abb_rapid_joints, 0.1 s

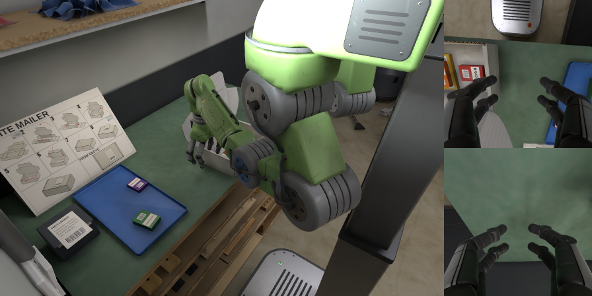R joints 40 -11 65 56 52 -112 -91, 510 -469 125, 41 1 -91, -1 100 0, 35, tips 18 -26 147, 18 25 146, -18 25 146, -18 -25 146. L joints -24 -38 96 47 48 -131 -15, 416 45 120, 2 -1 -100, -4 100 -1, 72, tips 18 44 146, 18 -44 146, -18 -44 146, -18 44 146. Torso joints 749. Base. Camera -83 571 727, 49 -61 -62, -79 -61 -4
T_ROB_R: MoveAbsJ [40.0,-10.6,64.9,56.5,52.3,-112.1,-90.9], vmax, fine, tool0;
T_ROB_R: g_MoveTo 35.1;
T_ROB_R: Set_thumb [18.4,-25.9,146.6];
T_ROB_R: Set_index [18.4,25.2,146.4];
T_ROB_R: Set_middle [-18.4,25.1,146.4];
T_ROB_R: Set_ring [-18.4,-25.0,146.1];
T_ROB_L: MoveAbsJ [-24.2,-38.2,96.4,47.3,48.0,-131.4,-15.4], vmax, fine, tool0;
T_ROB_L: g_MoveTo 71.9;
T_ROB_L: Set_thumb [18.3,44.0,146.3];
T_ROB_L: Set_index [18.4,-43.8,146.5];
T_ROB_L: Set_middle [-18.4,-43.7,146.4];
T_ROB_L: Set_ring [-18.4,43.8,146.4];
Set_torso [749.0];
Set_base [0.0,0.0,0.0];

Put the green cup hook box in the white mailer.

T_ROB_R: MoveAbsJ [39.9,-10.6,64.9,56.5,52.2,-112.1,-90.9], vmax, fine, tool0;
T_ROB_R: Set_index [18.4,25.3,146.3];
T_ROB_R: Set_middle [-18.4,25.2,146.3];
T_ROB_R: Set_ring [-18.4,-25.1,146.1];
T_ROB_L: MoveAbsJ [-14.2,-42.0,95.8,51.4,48.8,-132.8,-22.3], vmax, fine, tool0;
T_ROB_L: g_MoveTo 71.8;
T_ROB_L: Set_thumb [18.3,44.3,146.3];
T_ROB_L: Set_index [18.4,-44.2,146.5];
T_ROB_L: Set_middle [-18.4,-44.4,146.3];
T_ROB_L: Set_ring [-18.4,44.1,146.4];
Set_base [0.1,0.0,0.0];
